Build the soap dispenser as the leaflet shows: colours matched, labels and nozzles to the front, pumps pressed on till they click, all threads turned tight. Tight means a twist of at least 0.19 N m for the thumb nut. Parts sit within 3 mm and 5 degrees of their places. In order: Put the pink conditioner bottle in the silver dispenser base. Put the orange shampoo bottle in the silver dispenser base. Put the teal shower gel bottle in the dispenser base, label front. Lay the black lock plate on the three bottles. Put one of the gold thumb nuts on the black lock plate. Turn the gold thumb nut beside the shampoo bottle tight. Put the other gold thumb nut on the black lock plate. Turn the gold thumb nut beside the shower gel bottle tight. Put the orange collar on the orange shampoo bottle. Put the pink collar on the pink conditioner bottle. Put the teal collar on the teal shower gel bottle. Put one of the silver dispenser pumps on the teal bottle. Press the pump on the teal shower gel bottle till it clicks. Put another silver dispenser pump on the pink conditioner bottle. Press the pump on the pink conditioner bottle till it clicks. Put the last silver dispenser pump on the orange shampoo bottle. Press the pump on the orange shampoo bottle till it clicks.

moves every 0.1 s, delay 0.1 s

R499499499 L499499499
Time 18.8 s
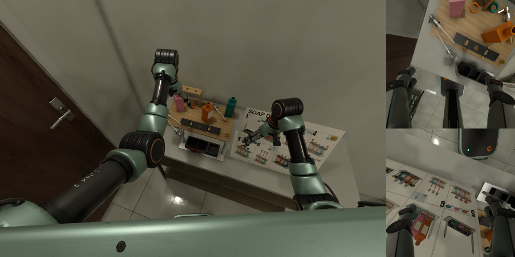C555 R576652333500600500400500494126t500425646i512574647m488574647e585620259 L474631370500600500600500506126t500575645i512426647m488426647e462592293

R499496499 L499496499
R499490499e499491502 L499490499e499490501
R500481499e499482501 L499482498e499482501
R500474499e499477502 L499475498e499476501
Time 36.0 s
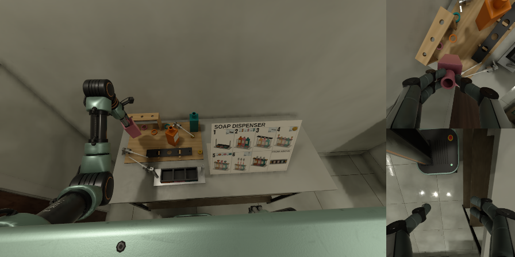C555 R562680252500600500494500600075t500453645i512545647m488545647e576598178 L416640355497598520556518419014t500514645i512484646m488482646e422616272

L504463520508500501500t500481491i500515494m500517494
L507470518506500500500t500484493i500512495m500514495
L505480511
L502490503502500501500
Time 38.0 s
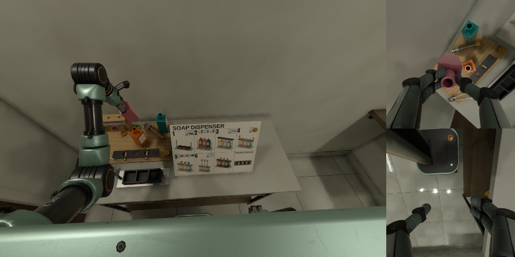C555 R562680252500600500494500600075t500453645i512545647m488545647e576598178 L417623363494594534555531423014t500514645i512484646m488482646e423613277

B499447499
B500456499
B500467500
L495500499500500499500 B500480500
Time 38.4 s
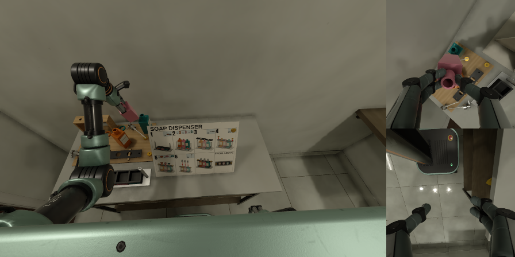C555 R561680252500600500494500600075t500453645i512545647m488545647e575598178 L416623362494594534555531423014t500514645i512484646m488482646e421613277

B500491500
hold
hold
hold
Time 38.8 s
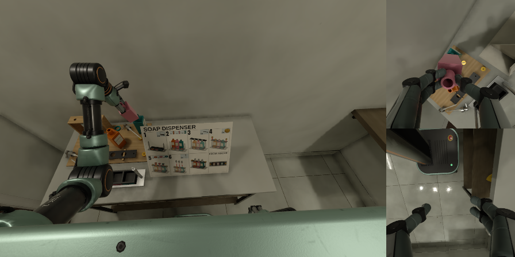C555 R561680252500600500494500600075t500453645i512545647m488545647e575598177 L416623362494594534555531423014t500514645i512484646m488482646e422613277

hold
Lt500485494
L502499499
hold
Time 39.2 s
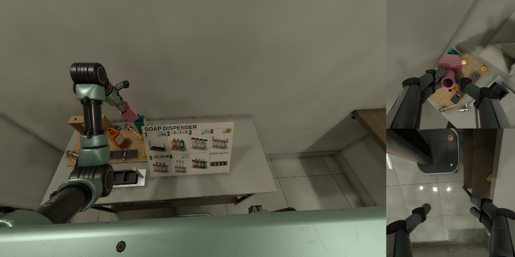C555 R562680252500600500494500600075t500453645i512545647m488545647e576598178 L417623362495594534555531423014t500515645i512484646m488482646e423613277

hold
hold
hold
L499501493500497499500
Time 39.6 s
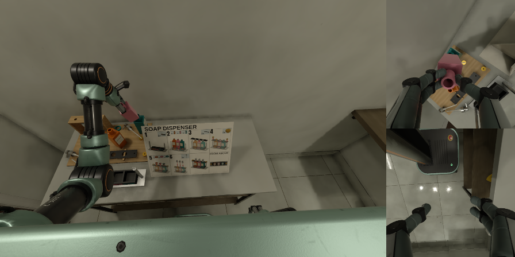C555 R562680252500600500494500600075t500453645i512545647m488545647e577598178 L417623362495594534555531423014t500515645i512484646m488482646e423613277

L497504485500493498500
L492509471500487496500
L488514460499482495500
L486517453499478493500
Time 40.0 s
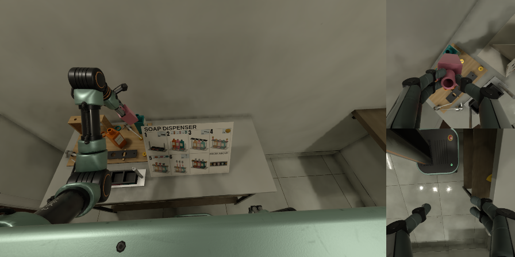C555 R562680252500600500494500600075t500453645i512545647m488545647e576598177 L415625357494594533563529428014t500515645i512484646m488482646e420615272

L486518449499476493500
L486518449498475493500t500483492m500515494
L487518450496476493500t500481491i500514494m500517493
L486519450493475492500t500479490i500516494m500519492
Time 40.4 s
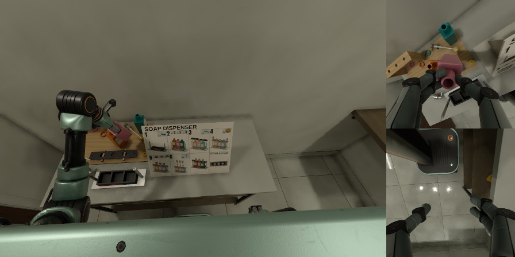C555 R562680253500600500494500600075t500453645i512545647m488545647e577598178 L410633337493595530585521453014t500515645i512484646m488482646e407619253

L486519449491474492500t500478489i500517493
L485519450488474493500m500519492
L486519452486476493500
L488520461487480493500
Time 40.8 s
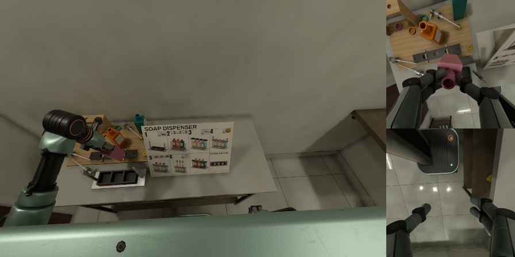C555 R562680253500600500494500600075t500453645i512545647m488545647e577598178 L404641316494599516598508484014t500515645i512484646m488483646e389612236

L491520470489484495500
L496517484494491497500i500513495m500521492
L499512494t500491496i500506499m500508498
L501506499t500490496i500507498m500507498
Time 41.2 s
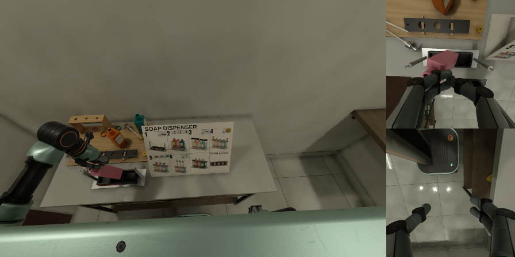C555 R562680253500600500494500600075t500453645i512545647m488545647e577598178 L401649304500600501600500506000t500501639i512495642m488495642e380604228

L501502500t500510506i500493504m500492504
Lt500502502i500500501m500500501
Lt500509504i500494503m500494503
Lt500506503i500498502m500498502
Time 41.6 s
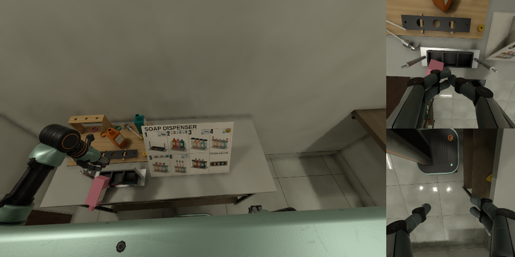C555 R562680253500600500494500600075t500453645i512545647m488545647e577598178 L401651303500600501600500506000t500505643i512492645m488492644e381605227

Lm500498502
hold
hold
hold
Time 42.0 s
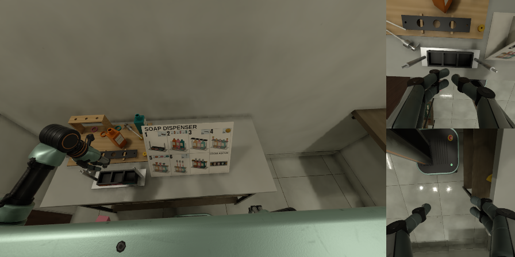C555 R562680253500600500494500600075t500453645i512545647m488545647e577598178 L401651303500600501600500506003t500510646i512490647m488490646e381605227

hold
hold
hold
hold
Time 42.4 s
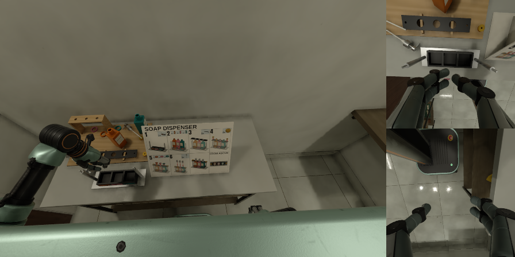C555 R562680253500600500494500600075t500453645i512545647m488545647e577598178 L401651303500600501600500506003t500510646i512490647m488490646e381605227

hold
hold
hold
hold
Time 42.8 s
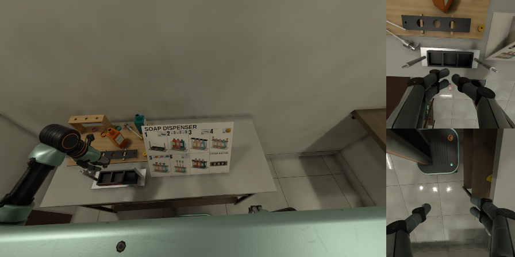C555 R562680253500600500494500600075t500453645i512545647m488545647e577598178 L401651303500600501600500506003t500510646i512490647m488490646e381605227

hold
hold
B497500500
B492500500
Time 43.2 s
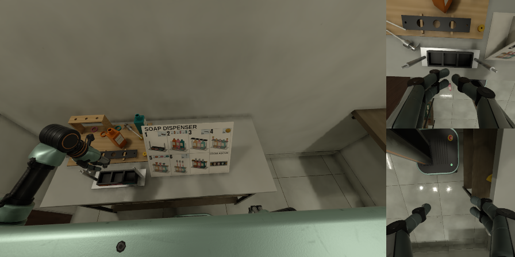C555 R562680253500600500494500600075t500453645i512545647m488545647e577598178 L401651303500600501600500506003t500510646i512490647m488490646e381605227

B485500500
B478500500
B471500500
B465499499
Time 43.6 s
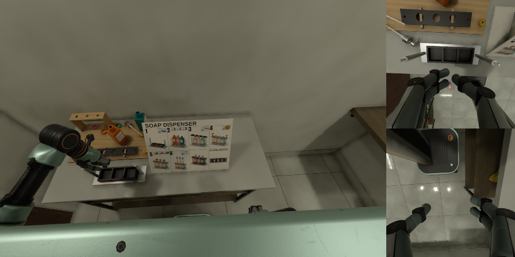C555 R562680252500600500494500600075t500453645i512545647m488545647e577598178 L401651303500600500600500506003t500510646i512490647m488490646e381604227

B460499499
B455499500
B449500500
B445500499
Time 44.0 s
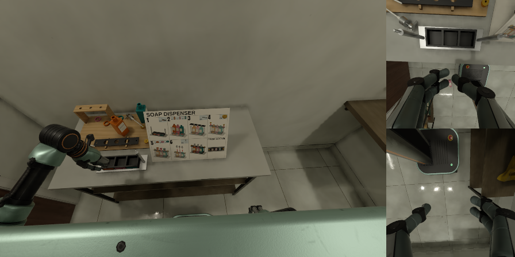C555 R562680252500600500494500600075t500453645i512545647m488545647e576598180 L401651303500600500600500506003t500510646i512490647m488490646e380604229

B440500499
B435499499
B433499500
B428499499
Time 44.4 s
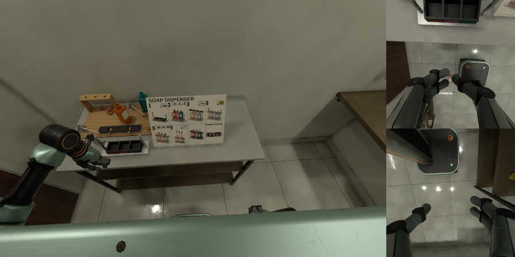C555 R562680252500600500494500600075t500453645i512545647m488545647e577598181 L401651303500600500600500506003t500510646i512490647m488490646e381604230

B428499499
B424499499
B423500500
B423500499
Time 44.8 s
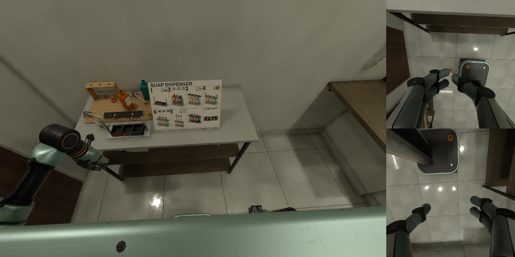C555 R562680252500600500494500600075t500453645i512545647m488545647e576598182 L401651303500600501600500506003t500510646i512490647m488490646e380605231

B421499499
B423499499
B423499500
L501500501 B422500499
